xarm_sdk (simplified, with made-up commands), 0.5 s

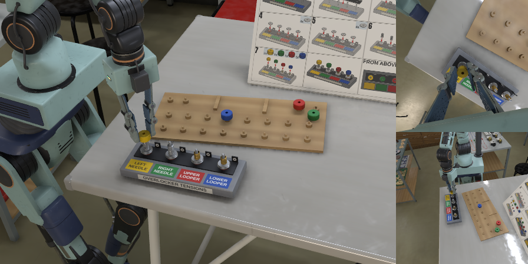R 384 -104 90, 0 0 -100, 53 85 0, 25. Base. Camera 1003 -885 870, -40 66 -63, 88 46 -8
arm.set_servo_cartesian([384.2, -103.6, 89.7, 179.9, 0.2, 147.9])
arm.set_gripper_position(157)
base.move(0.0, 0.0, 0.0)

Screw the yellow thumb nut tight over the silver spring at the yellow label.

arm.set_servo_cartesian([388.2, -100.8, 88.6, 179.9, 0.0, 99.8])
arm.set_gripper_position(98)
